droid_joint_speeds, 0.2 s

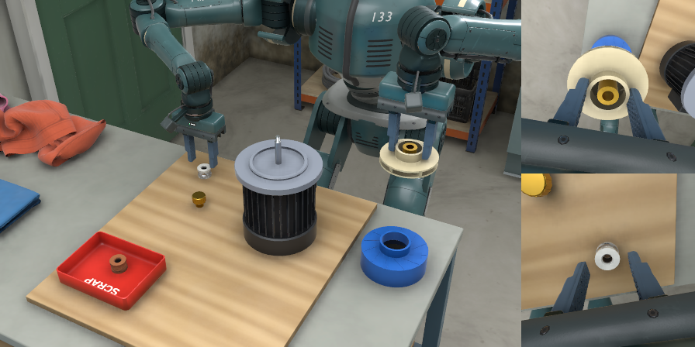R joints 88 60 -95 118 -93 85 -123, 396 -247 62, 0 0 -100, 1 -100 0, 48. L joints 119 42 -97 80 -71 106 -141, 497 254 300, 0 0 -100, 0 -100 0, 47. Torso joints 329. Base. Camera 1435 504 936, -70 -41 -59, -48 88 -3

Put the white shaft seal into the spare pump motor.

[-0.19, -0.04, -0.09, -0.06, -0.19, -0.18, 0.00, 0.60, 0.00, 0.00, 0.00, 0.00, 0.00, 0.00, 0.00, 0.66, 0.000, 0.000, 0.000, 0.00]
